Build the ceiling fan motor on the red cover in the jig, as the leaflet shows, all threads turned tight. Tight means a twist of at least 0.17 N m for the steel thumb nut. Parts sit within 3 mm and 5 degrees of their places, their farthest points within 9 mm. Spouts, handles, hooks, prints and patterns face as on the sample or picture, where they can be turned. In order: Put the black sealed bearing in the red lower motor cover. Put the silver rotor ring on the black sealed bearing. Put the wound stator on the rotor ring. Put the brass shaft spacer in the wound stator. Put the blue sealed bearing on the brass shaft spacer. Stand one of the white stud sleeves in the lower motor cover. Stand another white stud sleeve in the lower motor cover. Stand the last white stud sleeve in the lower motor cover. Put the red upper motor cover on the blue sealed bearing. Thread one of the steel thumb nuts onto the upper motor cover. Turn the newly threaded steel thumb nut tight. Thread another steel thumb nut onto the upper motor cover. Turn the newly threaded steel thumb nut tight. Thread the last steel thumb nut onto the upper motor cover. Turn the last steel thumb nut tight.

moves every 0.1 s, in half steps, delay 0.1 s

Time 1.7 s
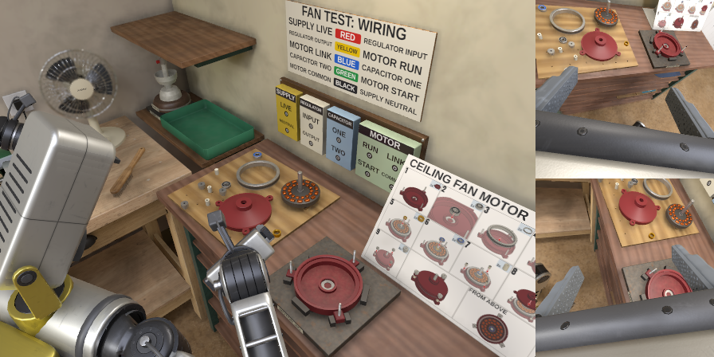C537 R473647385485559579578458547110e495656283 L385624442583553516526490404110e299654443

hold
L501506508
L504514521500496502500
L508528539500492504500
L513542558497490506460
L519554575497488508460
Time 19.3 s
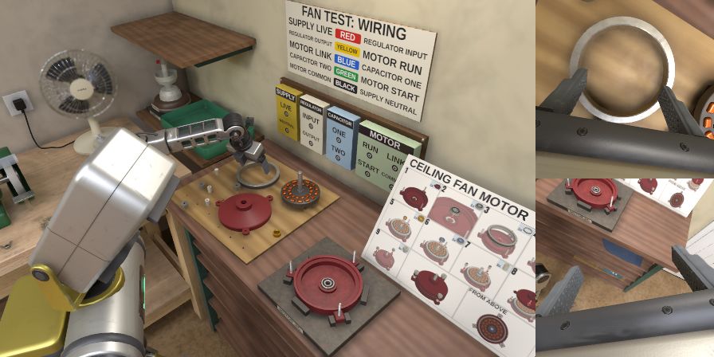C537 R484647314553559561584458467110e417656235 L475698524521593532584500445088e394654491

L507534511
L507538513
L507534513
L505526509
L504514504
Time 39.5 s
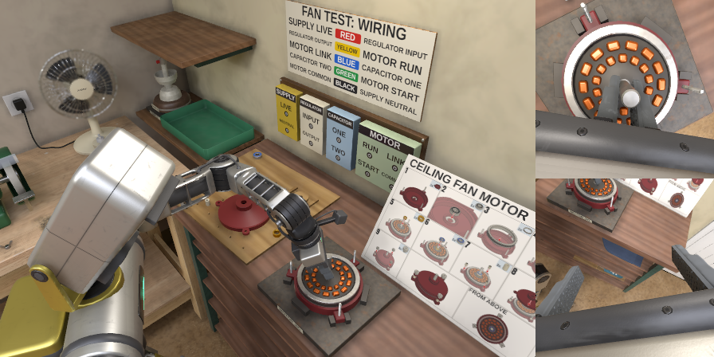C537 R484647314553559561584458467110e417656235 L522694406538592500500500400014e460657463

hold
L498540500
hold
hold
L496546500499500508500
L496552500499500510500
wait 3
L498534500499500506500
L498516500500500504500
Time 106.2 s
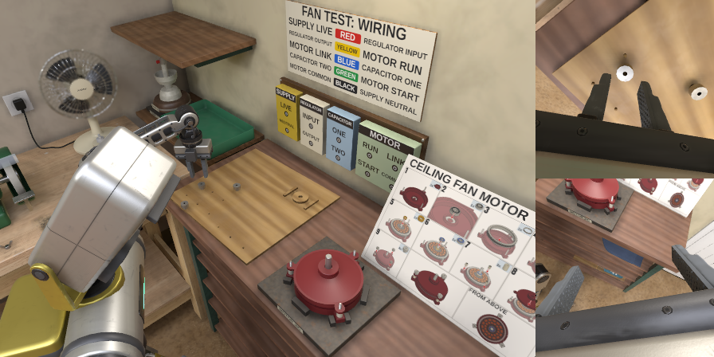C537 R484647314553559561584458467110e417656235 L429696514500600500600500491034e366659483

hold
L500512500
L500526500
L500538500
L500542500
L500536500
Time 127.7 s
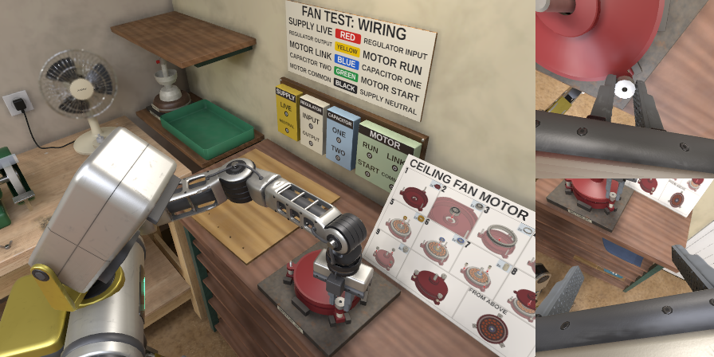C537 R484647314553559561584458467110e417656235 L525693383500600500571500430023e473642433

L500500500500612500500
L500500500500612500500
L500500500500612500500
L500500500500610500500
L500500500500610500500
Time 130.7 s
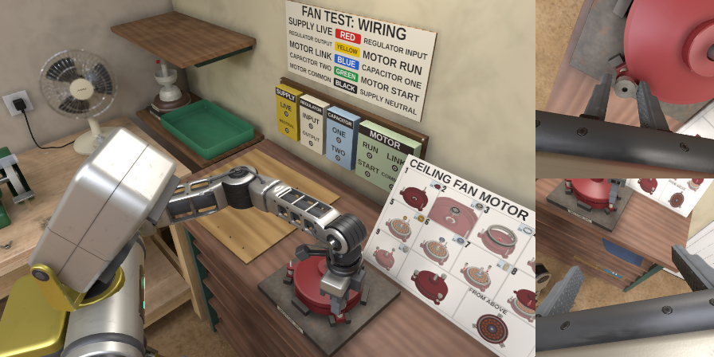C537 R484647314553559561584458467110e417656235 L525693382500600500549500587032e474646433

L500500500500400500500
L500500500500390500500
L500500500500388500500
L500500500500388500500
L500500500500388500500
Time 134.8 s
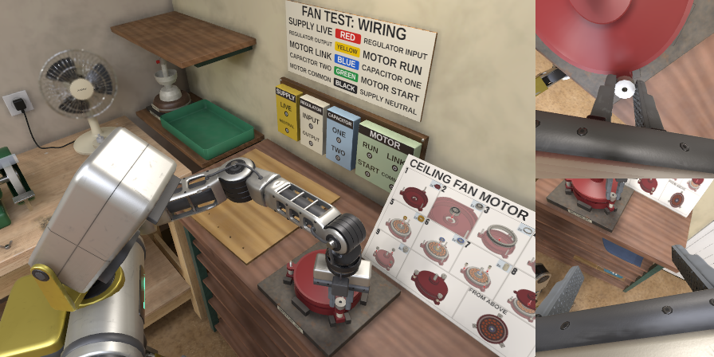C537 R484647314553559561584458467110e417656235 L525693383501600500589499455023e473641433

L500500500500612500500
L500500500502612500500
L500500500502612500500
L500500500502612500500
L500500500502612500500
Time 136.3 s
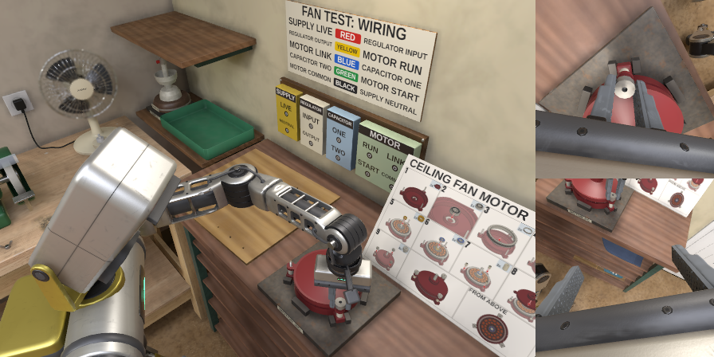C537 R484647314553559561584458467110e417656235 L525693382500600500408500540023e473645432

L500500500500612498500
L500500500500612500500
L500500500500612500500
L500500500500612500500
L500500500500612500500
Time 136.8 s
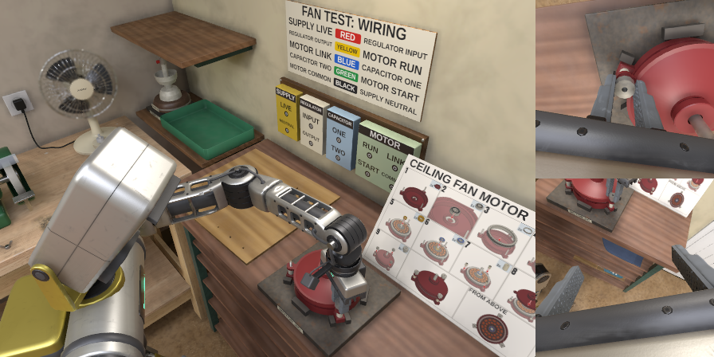C537 R484647314553559561584458467110e417656235 L525693382500600500487500599023e474646432

L500500500500612500500
L500500500500588500500
L500500500500544500500
hold
hold
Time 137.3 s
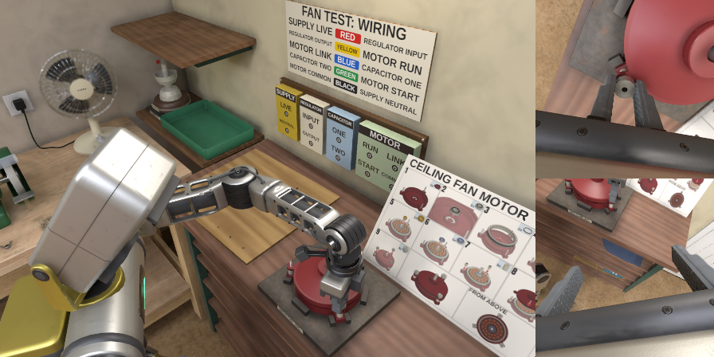C537 R484647314553559561584458467110e417656235 L525693383500600500555500583023e474646433

L500500500500500500510
L500500500500500500509
hold
hold
L500500500500492500500
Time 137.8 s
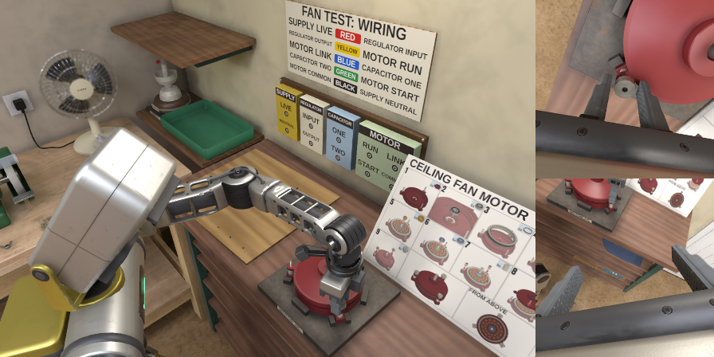C537 R484647314553559561584458467110e417656235 L525693383500600500555500583032e474646433

L500500500500454500500
L500500500500412500500
L500500500500392500500
L500500500500390500500
L500500500500388500500
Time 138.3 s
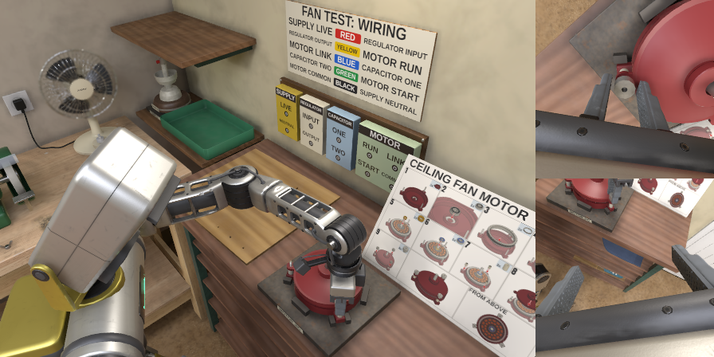C537 R484647314553559561584458467110e417656235 L525693383500600500495500600032e474646432

L500500500500388500500
L500500500500388498500
L500500500500388498500
L500500500500388500500
L500500500498388500500
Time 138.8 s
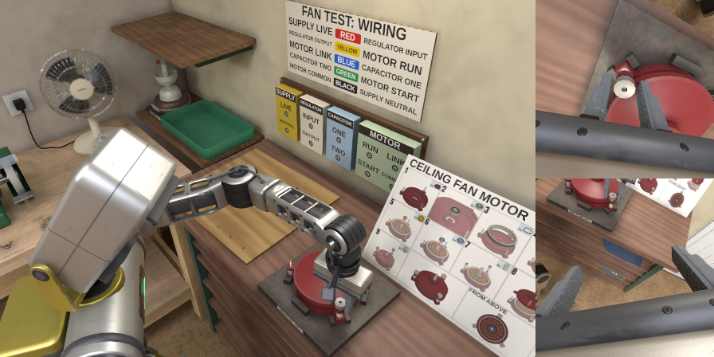C537 R484647314553559561584458467110e417656235 L525693383500600500412500547032e473645433

L500500500500390500500
L500500500500390500500
L500500500500388500500
L500500500500388500500
L500500500500388500500
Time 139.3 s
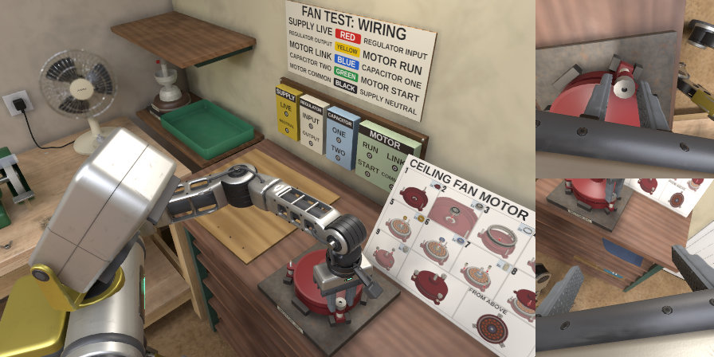C537 R484647314553559561584458467110e417656235 L525693382500600500414500449032e473645433

L500500500500388498500
L500500500500388500500
L500500500500388500500
L500500500500388500500
L500500500500390500500
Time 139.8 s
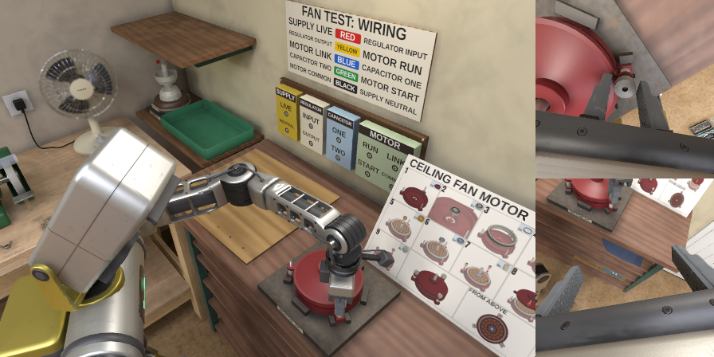C537 R484647314553559561584458467110e417656235 L525693382500600500500500400032e473644433

L500500500500388500500e498488500
L500500500500388500500
L500498500500388500500
L500500500500388500500
L500500500500388500500
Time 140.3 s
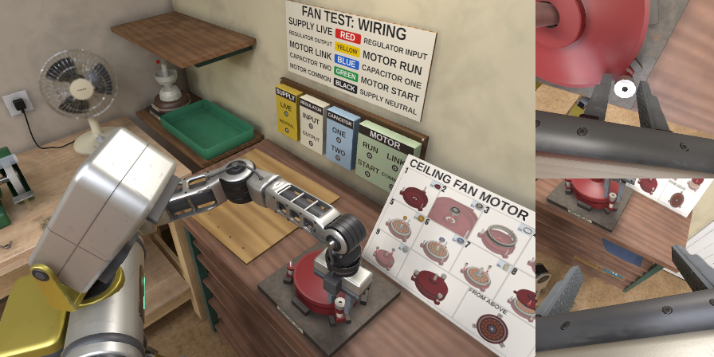C537 R484647314553559561584458467110e417656235 L525693383500600500585500448032e473641433

L500500500500390500500
L500500500500390500500
L500500500500396500500
L500500500500434500500
L500500500500474500500
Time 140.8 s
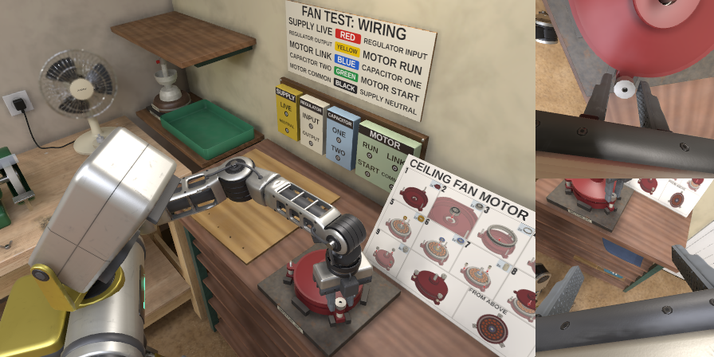C537 R484647314553559561584458467110e417656235 L525693383500600500591500541032e473640432

hold
L500500500500500500468
hold
hold
hold
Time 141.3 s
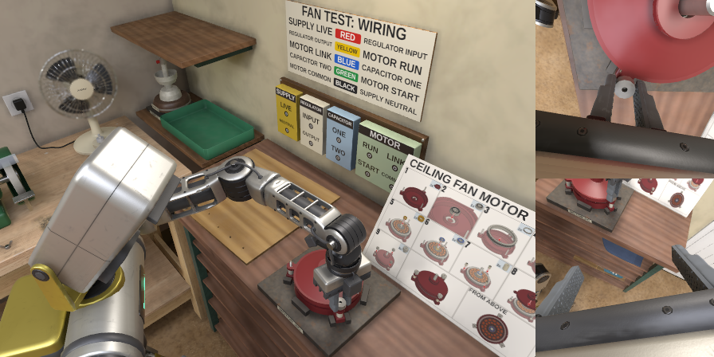C537 R484647314553559561584458467110e417656235 L525693383500600500589500545023e473640432

L500500500500508500500
L500500500500544500500
L500500500500584500500
L500500500500604500500
L500500500500606500500
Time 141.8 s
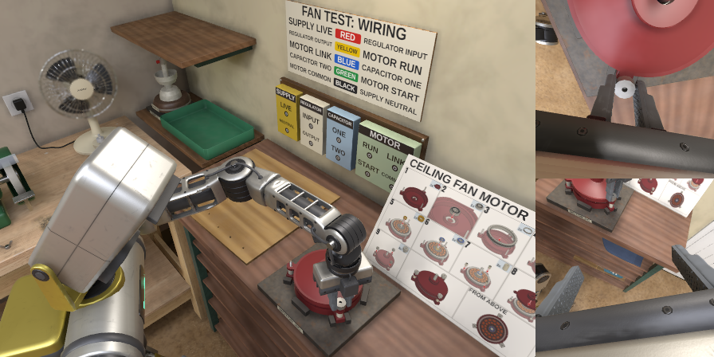C537 R484647314553559561584458467110e417656235 L525693383500600500600500506023e473641433

L500500500500606500500
L500500500500608500500
L500500500500608500500
L500500500500606500500
L500500500500606500500
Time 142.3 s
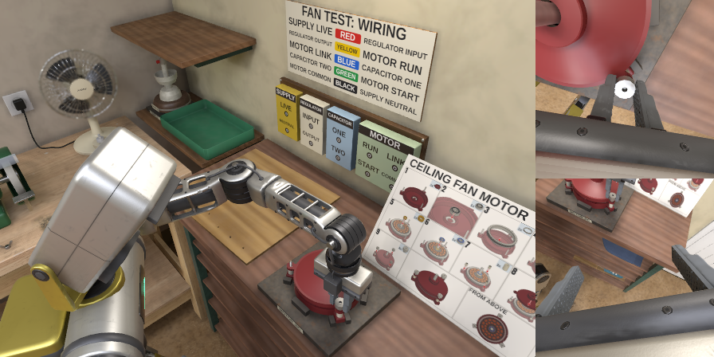C537 R484647314553559561584458467110e417656235 L525693383500600500560500420023e473642433

L500500500502608500500
L500500500502608500500
L500500500502606500500
L500500500502606500500
L500500500502608500500
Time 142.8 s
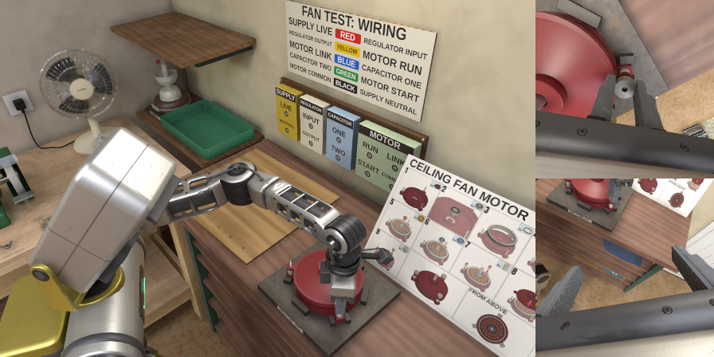C537 R484647314553559561584458467110e417656235 L525693382500600500467500406023e473644433

L500500500500608500500
L500500500500608500500
L500500500500608500500
L500500500500608500500
L500500500500608500500
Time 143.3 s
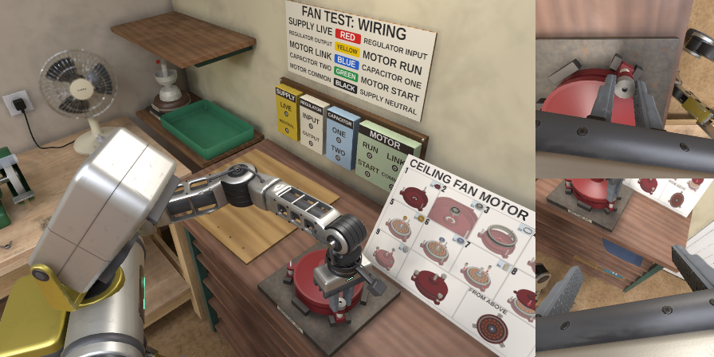C537 R484647314553559561584458467110e417656235 L525693382500600500403500476023e473645433

L500500500500600500500
L500500500500566500500
hold
hold
hold
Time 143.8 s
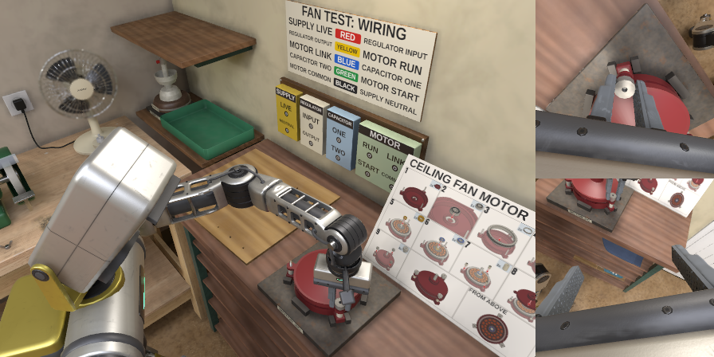C537 R484647314553559561584458467110e417656235 L525693382500600500405500531023e473645432

L500500500500504500512
hold
hold
hold
L500492500
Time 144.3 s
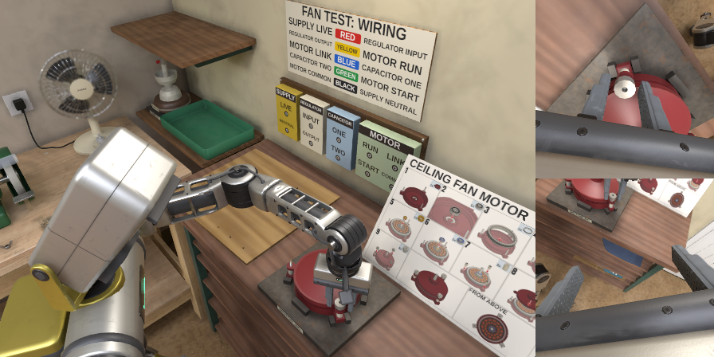C537 R484647314553559561584458467110e417656235 L525693382500600500405500532035e473645432

L500480502
L493470507500496498500
L482468518500490498500
L466472536500480500500
L450478553500470502500
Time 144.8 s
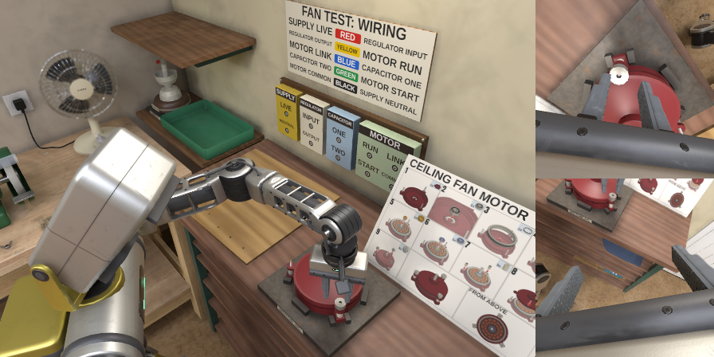C537 R484647314553559561584458467110e417656235 L521686386500600500403500525035e472642438

L440482562500466500500
L436488563500464500500
L438492561500462502500
L441496560500462502500
L443496558500462502500
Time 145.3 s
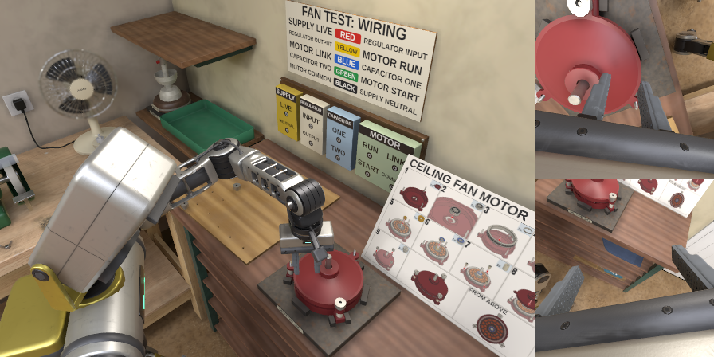C537 R484647314553559561584458467110e417656235 L505683403500600500400500492035e461641459

L445496556500462500500
L447498554500462500500
L450500551500462502500e450496549
L450500551500462502500
L450500551500462500500
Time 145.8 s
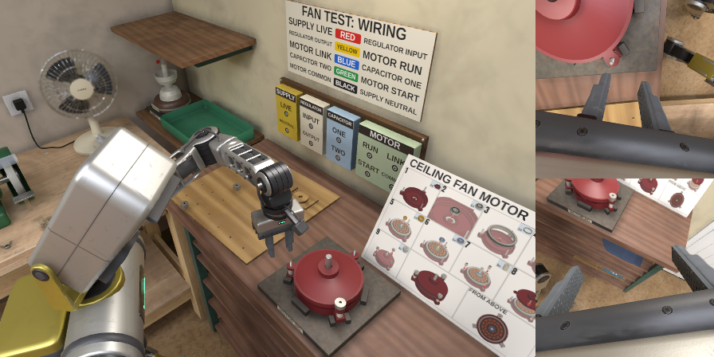C537 R484647314553559561584458467110e417656235 L491683417500600500410500457035e447640474

L452500551500462500500
L452500549500462502500
L452500549500462502500
L452500547500462500500
L454502547500462500500
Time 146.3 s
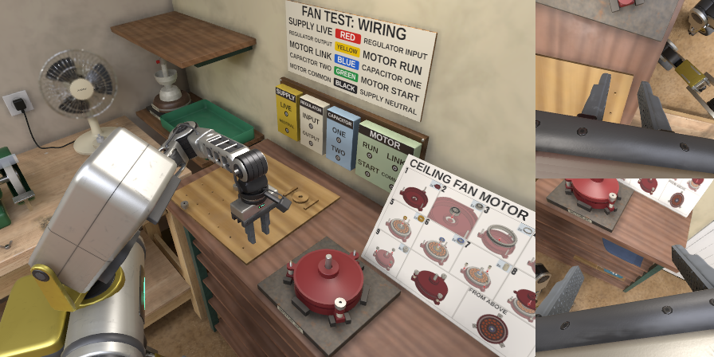C537 R484647314553559561584458467110e417656235 L478683430501600500430500428035e431642484

L454502547502462502500
L454502549502462502500
L452502549500464500500
L452502547500464500500
L452502547500462500500
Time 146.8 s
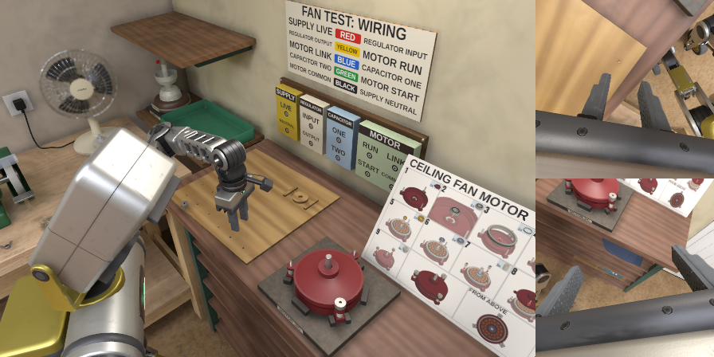C537 R484647314553559561584458467110e417656235 L465683443500600500459500409035e413646490

L454504549500462500500
L452504549500462500500
L452504549500462502500
L452504549500462502500
L452506551500462500500
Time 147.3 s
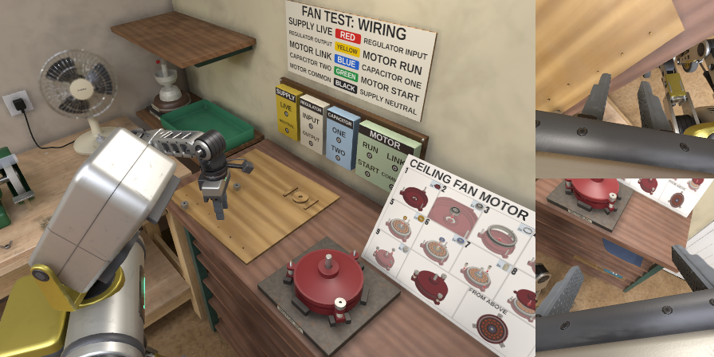C537 R484647314553559561584458467110e417656235 L452684456500600499494499400035e392651491

L450508551502462500500
L448508552502464500500
L447508554500464500500e426526475
L445508556500462502500
L445510556500462502500
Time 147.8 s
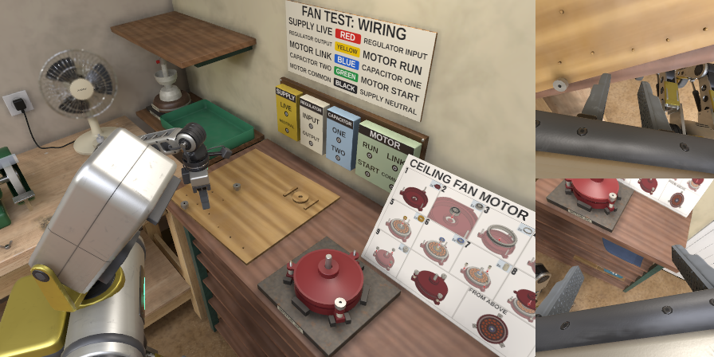C537 R484647314553559561584458467110e418656235 L438687471500600500529500404035e372657485

L443514558500462500500e428498461
L440516562500462500500e422484457
L438520561502464500500e429470451
L443526558502468500500e443472455
L454528547502474500500e460478465
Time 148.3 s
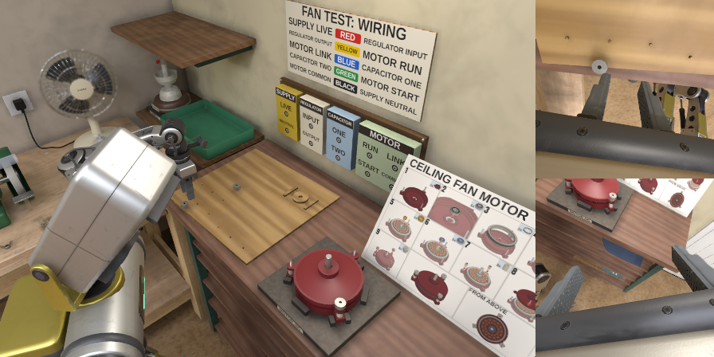C537 R484647314553559561584458467110e417656235 L422692487500600500559500419035e353653474

L470530529500480500500
L486524514500488500500
hold
hold
hold
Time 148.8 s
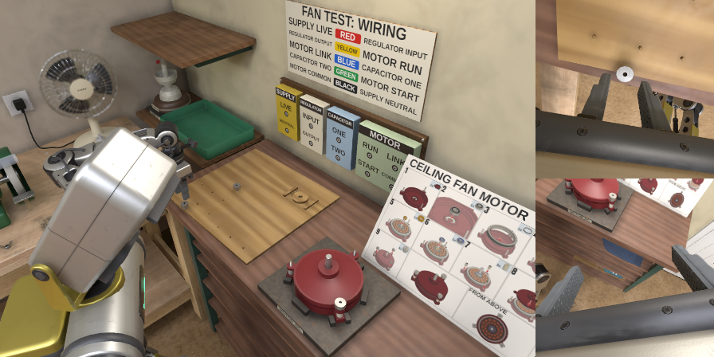C537 R484647314553559561584458467110e417656235 L418696491500600500567500426035e350652471

L500512500
L500524498
L500536498
L500540498
L500536500
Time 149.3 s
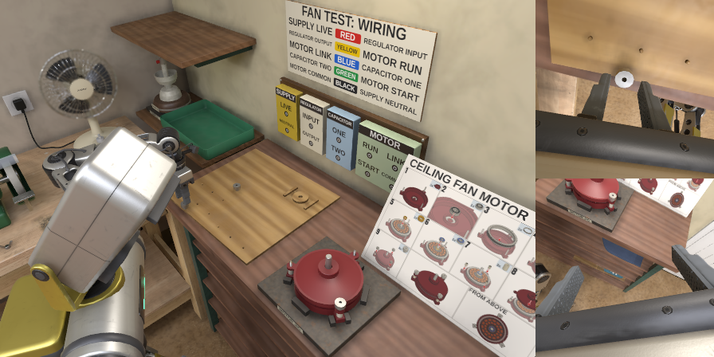C537 R484647314553559561584458467110e417656235 L418703490500600500567500425035e349651470

L500526500
L500514500
hold
hold
hold
L500500500500502500465
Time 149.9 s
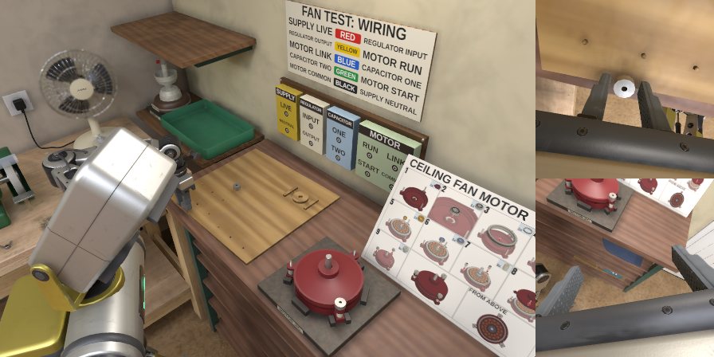C537 R484647314553559561584458467110e417656235 L418707490500600500567500425035e349651470

hold
L500500500500500500500
hold
L500492500
L502482500500498500500e502508502
L513472493500496500500
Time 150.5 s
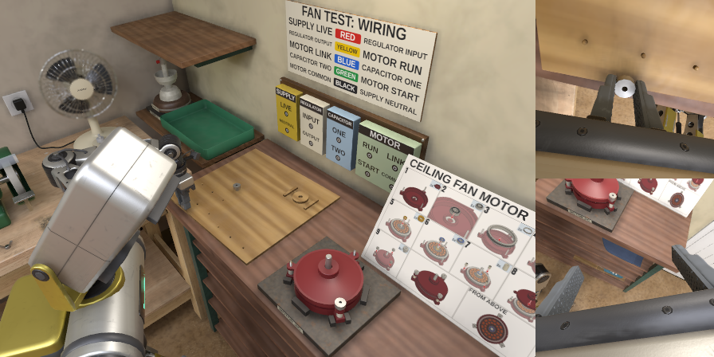C537 R484647314553559561584458467110e417656235 L418706490500600500566500425023e349652470

L530466483500492500500
L552466470500484500500
L571468458500478500500
L584472449500476500500
L589476446500472500500
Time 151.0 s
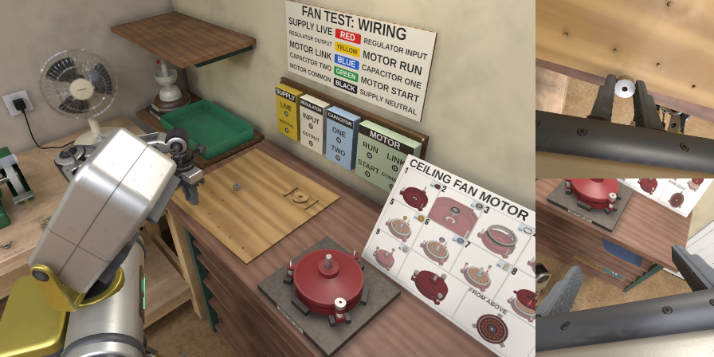C537 R484647314553559561584458467110e417656235 L431697483500600500576500435023e362651480

L589480446500470500500
L591482446498468500500
L591482446498466500500
L591484446500464500500
L591486446500464500500
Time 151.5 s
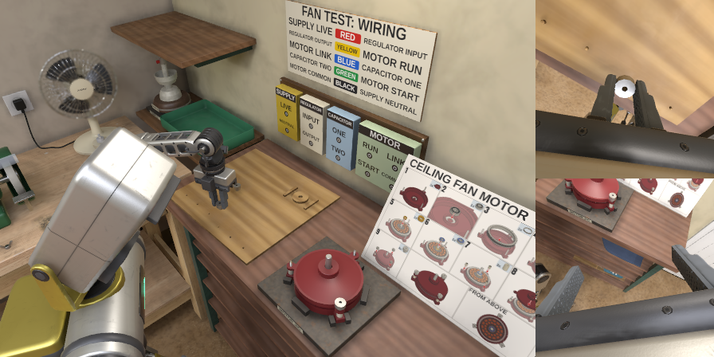C537 R484647314553559561584458467110e417656235 L455692469500600500591500459023e392653491

Re500498500 L593486448500462498500e616498504
L593486448500462498500e612492493
L591486446500464498500
L591488446500464500500
L591488446500462500500
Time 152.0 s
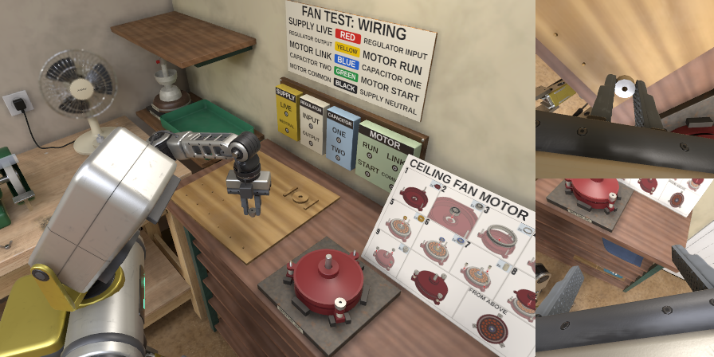C537 R484647314553559561584458467110e417656235 L480688454500600500600500491023e422652488

L591490446500462498500
L591490444500464498500
L591490446500466498500e587474448
L591490446500466498500e581468441
L593490446500466498500e576472434
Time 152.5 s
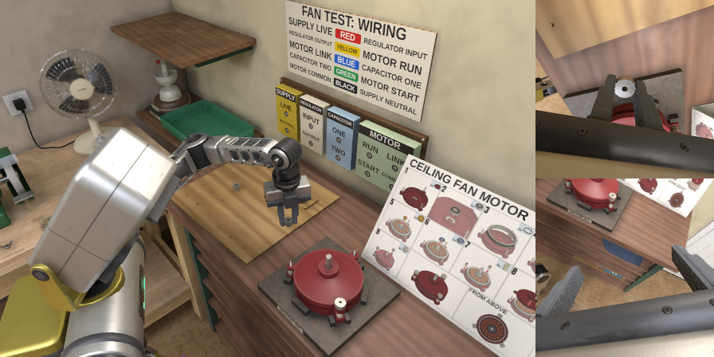C537 R484647314553559561584458467110e417656235 L504685440500600500597500525023e447647475

L593492446500468500500e577486424
L593492446500470498500e572488418
L591496446500470498500
L588498450500474498500
L582500453500478498500
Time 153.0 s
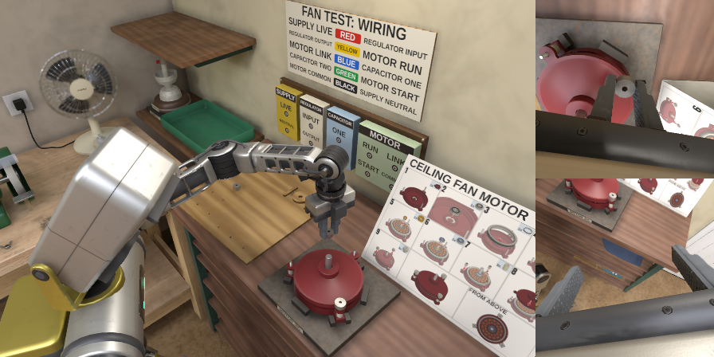C537 R484647314553559560584458467110e417656235 L529684425499600500585501552023e466643451

L565504463500484498500
L543508477500490498500
L523508489500494498500
hold
hold
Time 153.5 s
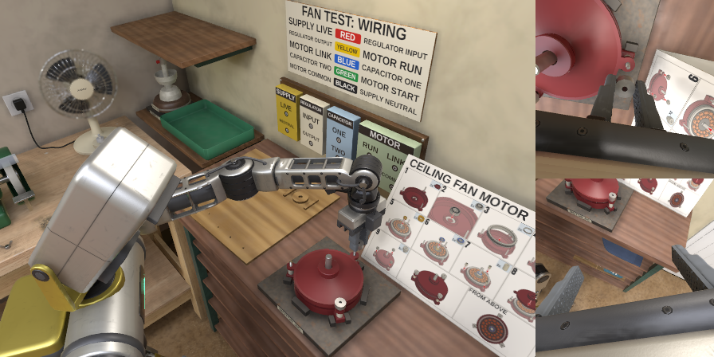C537 R484647314553559561584458467110e417656235 L541685418500600500579500562023e472643435

hold
hold
L495504509
L490508517
L492514515
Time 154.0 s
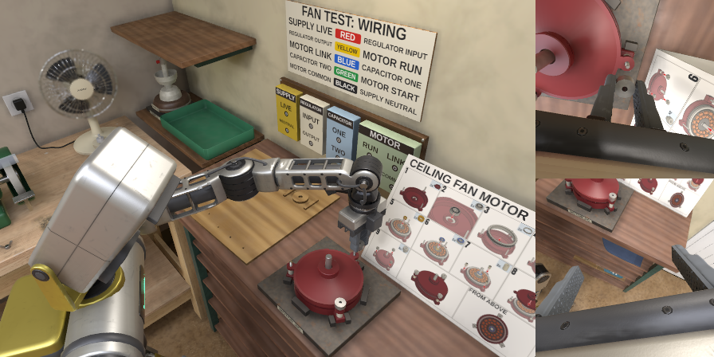C537 R484647314553559561584458467110e417656235 L541685419500600501579499561023e472643439

L495518507
L498518504
L498518502
L500518500
L500518500
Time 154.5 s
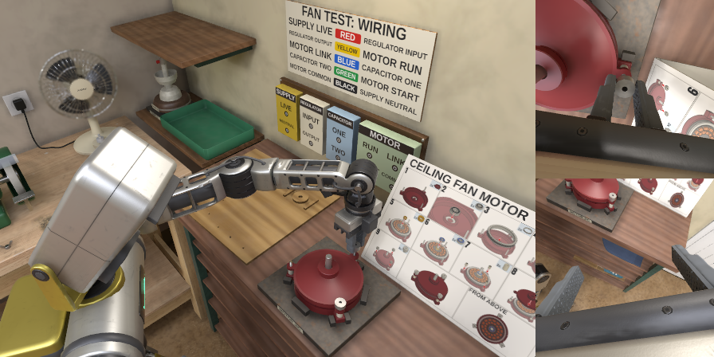C537 R484647314553559561584458467110e417656235 L539690421500600500579500561023e471646441

L500510500
hold
hold
L502500500500544500500
L502500500500586500500
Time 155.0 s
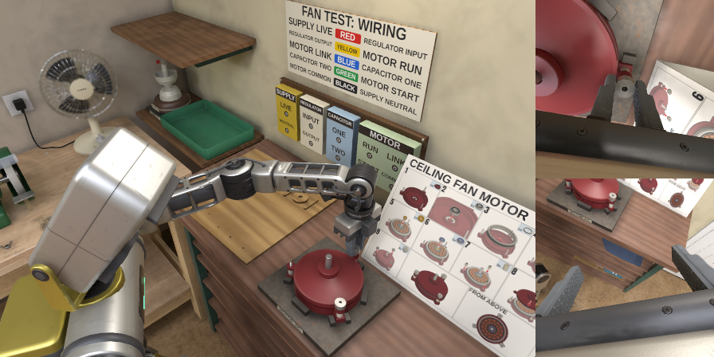C537 R484647314553559561584458467110e417656235 L539692420500600500581500559023e471646441

L500500500500604500500
L500500500500606500500
L500500500500606500500
L500500500500606500500
L502500500500606500500
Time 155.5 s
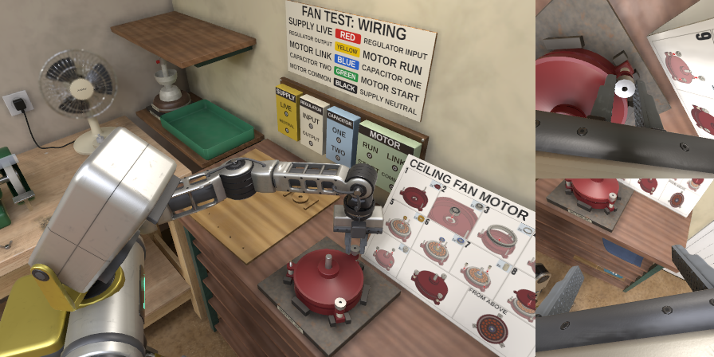C537 R484647314553559561584458467110e417656235 L539692420500600500595500468023e471646442

L502500500500606500500
L500500500500606500500
L500500500500606500500
L500500500500608500500
L500500500500606500500
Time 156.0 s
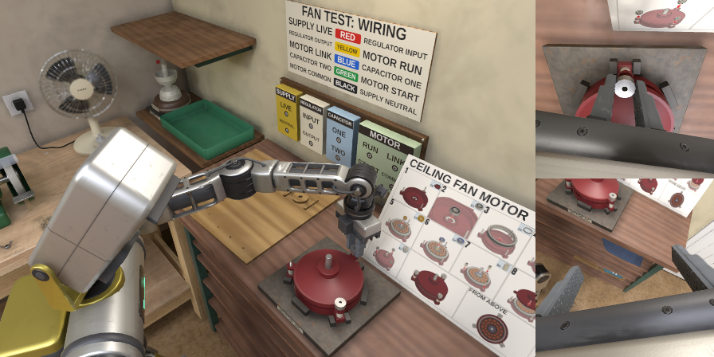C537 R484647314553559561584458467110e417656235 L539692420500600500526500404023e471646442

L500500500500606500500
L500500500500606500500
L500500500500606500500
L500500500500606500500
L500500500500606500500
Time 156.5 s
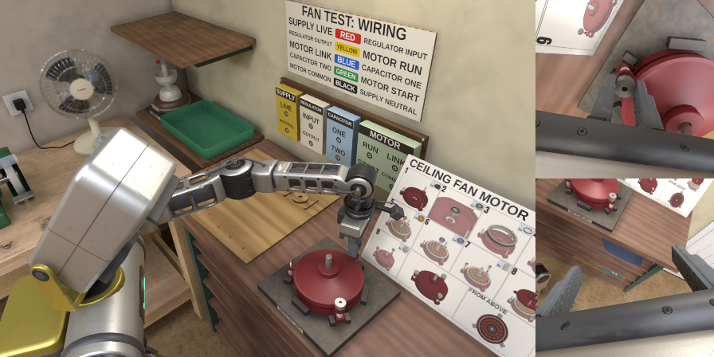C537 R484647314553559561584458467110e417656235 L539692420500600500435500424023e471646442

L500500500500606500500
L502500500500608500500
L502500500500608500500
L500500500500606500500
L500500500500606500500
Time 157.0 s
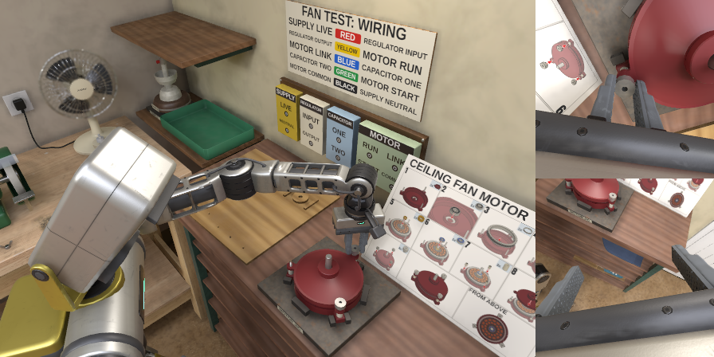C537 R484647314553559561584458467110e417656235 L539692420500600500401500512023e471646441

L500500500500606500500
L502500500500606500500
L502500500500606500500
L502500500500606500500
L500500500500606500500
